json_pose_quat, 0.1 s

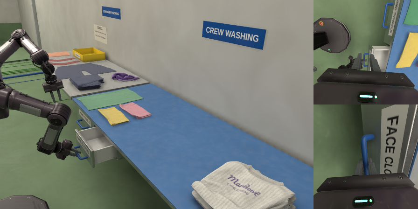R 450 -145 694, 81 0 -59, 59 -1 81, 14. L 416 52 991, 14 -1 -99, 99 -7 14, 25. Base. Camera 39 -1562 1629, 53 75 -39, 82 -57 2
{"right": {"position": [0.450, -0.145, 0.694], "rotation": [0.319, 0.634, 0.627, 0.322], "gripper": 0.014}, "left": {"position": [0.416, 0.052, 0.991], "rotation": [0.052, 0.731, 0.679, 0.046], "gripper": 0.025}, "base": [0.000, 0.000, 0.000]}

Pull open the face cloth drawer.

{"right": {"position": [0.443, -0.145, 0.695], "rotation": [0.318, 0.636, 0.626, 0.321], "gripper": 0.000}, "left": {"position": [0.416, 0.053, 0.991]}}
